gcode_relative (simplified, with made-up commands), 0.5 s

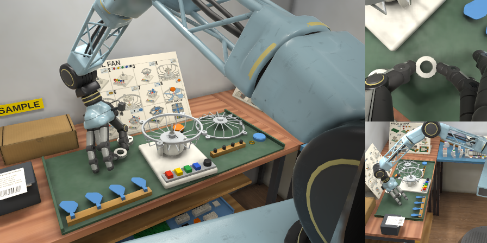R 768 176 41, -27 -32 -91, -77 64 0, 35, tips 0 -30 176, 30 94 176, 0 28 178, -30 96 176. Camera -49 235 566, 84 -29 -46, -32 -95 1

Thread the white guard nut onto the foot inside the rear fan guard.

G91 G1 X0.3 Y0.1 Z-3.0 A0.0 B0.0 C0.0 S20.8
